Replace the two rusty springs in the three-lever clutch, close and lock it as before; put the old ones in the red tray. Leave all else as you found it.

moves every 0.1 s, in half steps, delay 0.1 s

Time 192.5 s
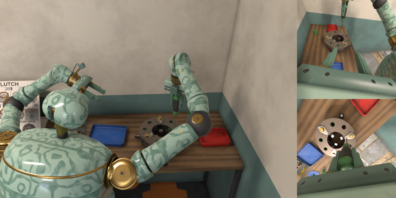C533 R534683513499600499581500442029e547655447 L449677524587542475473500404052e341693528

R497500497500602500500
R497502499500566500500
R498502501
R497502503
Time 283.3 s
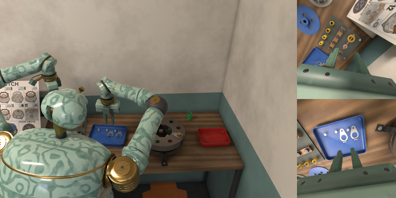C533 R456721531501600499600499494024e512664487 L384700546500600500455500589044e322661512

R615474467497456499500
R624490466497452499500
R625494465499452498500
R627494463500452500500
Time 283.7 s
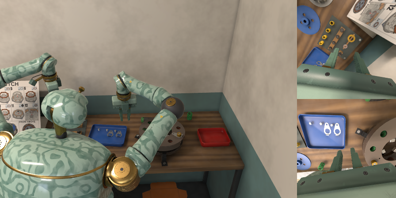C533 R481713525501600499596500527024e532659470 L385700546500600500455500589044e322661512

R627494463498452501500
R627494465497454499500
R625494465499454498500
R625494465499452498500
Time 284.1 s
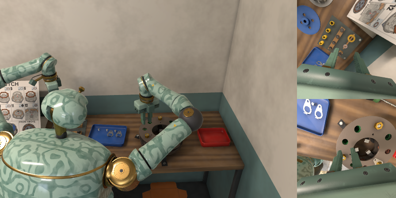C533 R507711517500600499582501558024e545660453 L385700546500600500455500589044e322661512

R627494465499452498500
R627494465499452498500
R619500465499456498500
R596516473499466498500
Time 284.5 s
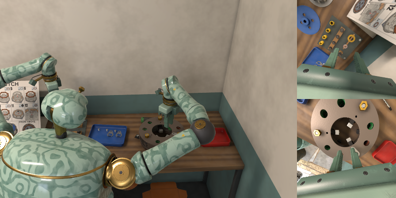C533 R530710511500600500561500580024e550662442 L385700546500600500455500589044e322661512

R568530482499476498500
R535524491499486496500
hold
R499500498499500498500
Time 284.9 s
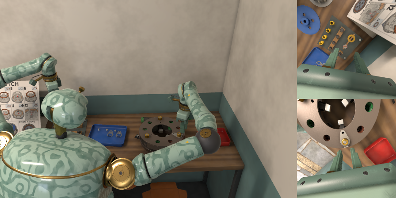C533 R545715507500600499544500590024e553665436 L385700546500600500455500589044e322661512

hold
R500504500
R499524503501500502500
R496540501499500504500
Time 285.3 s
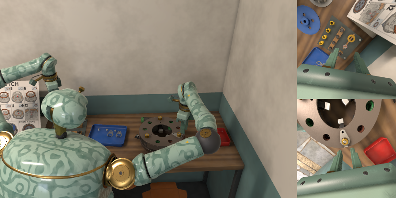C533 R545715507501600499544500590024e553665436 L385700546500600500455500589044e322661512

R498542501
R500530500501500502500
R499514498
hold
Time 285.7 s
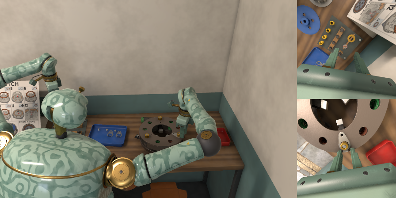C533 R545723508498600499544502590024e554669436 L385700546500600500455500589044e322661512

hold
R500500500500500500476
hold
hold
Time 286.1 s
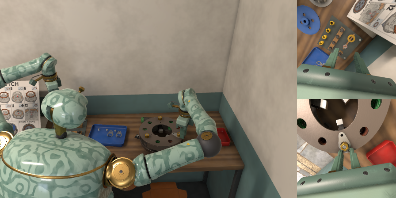C533 R545723507498600499544501590013e555669436 L385700546500600500455500589044e322661512

hold
R499498498
R499492498
R499484498
R500478500
R500474500
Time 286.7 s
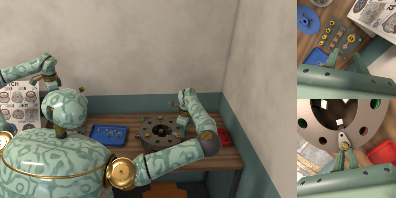C533 R545722507498600499544502590013e555669436 L385700546500600500455500589044e322661512

R499474498
R499476498
R499486498
R500494500
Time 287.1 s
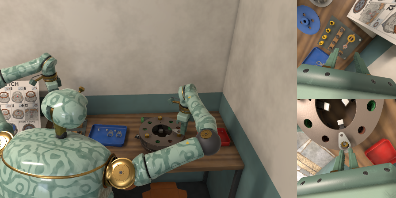C533 R545717507498600499544501590013e554667436 L385700546500600500455500589044e322661512

hold
hold
R449498510500518500500
R397498525500538500500e484484541
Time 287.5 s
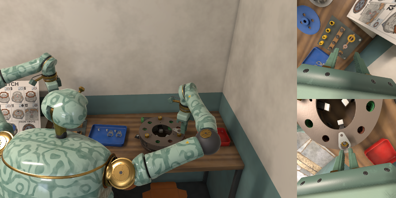C533 R545716508498600499544502590013e554666436 L385700546500600500455500589044e322661512

R371496531500546500500
R371496531500546500500
R373498529501546502500
R373498531501546502500
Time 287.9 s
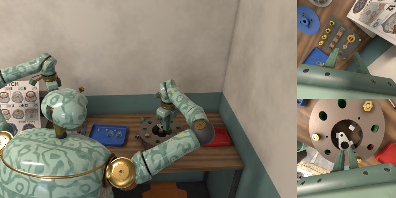C533 R521716513499600499568501573013e549663447 L384700546500600500455500589044e322661512

R373498531501546502500
R371498531501546502500
R371498531501546502500
R373496531501546502500
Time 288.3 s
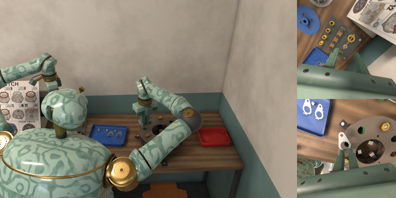C533 R495716520499600499588501547013e540661463 L385700546500600500455500589044e322661512

R373496529501546502500
R373498531501546502500
R373504531501548502500
R377514530500546500500
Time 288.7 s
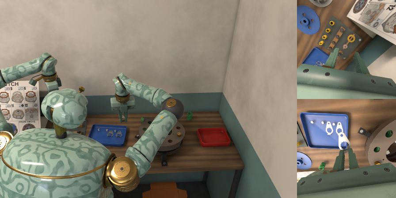C533 R469715526499600499599501516013e524661479 L385700546500600500455500589044e322661512

R396542523500534500500
R418570518501518502500
R442590515
R459592511503502501500
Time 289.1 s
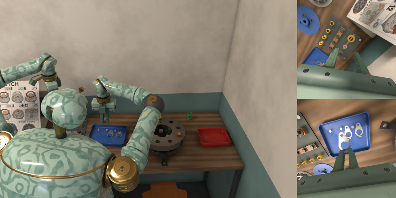C533 R447723531499600498600501491013e506666490 L384700546500600500455500589044e322661512

R478562505
R492522501
hold
hold
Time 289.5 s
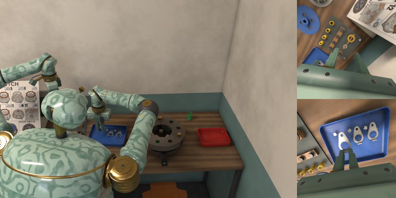C533 R442736533499600499600501490013e502674493 L384700546500600500455500589044e322661512

R500518500
R499534498
R499542498
R499536498
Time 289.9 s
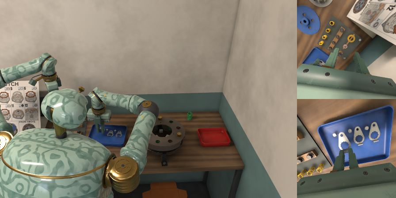C533 R442740532499600499600501490013e502676494 L384700546500600500455500589044e322661512

R499524498
R499512498
R500506500
R500506500
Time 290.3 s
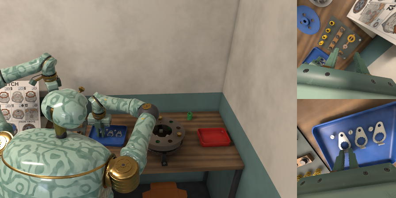C533 R442746532499600499600501490013e502680494 L384700546500600500455500589044e322661512

hold
hold
R500500500500500500500
hold
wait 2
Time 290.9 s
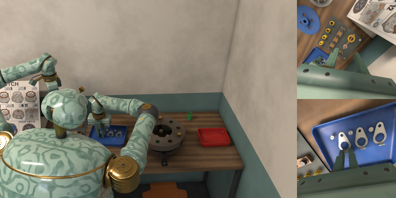C533 R442746533499600499600501490013e502680494 L384700546500600500455500589044e322661512

R499500498500500500511
hold
R500496500
R499470498
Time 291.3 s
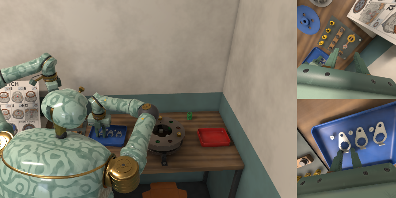C533 R442746533499600499600501490024e502680495 L384700546500600500455500589044e322661512

R501436497
R503404497
R506386498498502501500
R521388501498516501500
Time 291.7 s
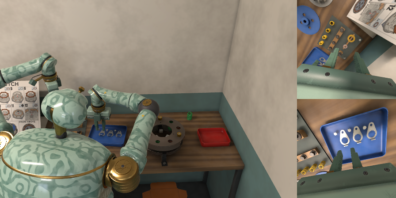C533 R442731532499600500600501490024e503673493 L385700546500600500455500589044e322661512

R543404503500534500503
R565434506500566500500
R581464509498598501500
R594488511498616501500
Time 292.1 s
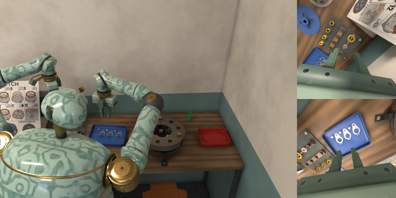C533 R452714534498600499590501457027e507662488 L384700546500600500455500589044e322661512

R603498513498620501503
R607502511497620499500
R607502511497620499500
R605502512497620499500
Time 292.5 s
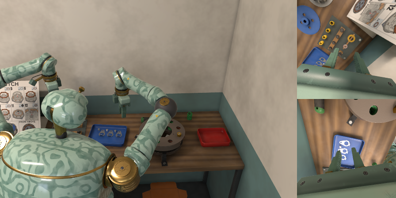C533 R474714537498600499525500403030e519663483 L385700546500600500455500589044e322661512

R605502512500620500500
R607502511500618500500
R606502509498618501500
R605502512497620499500
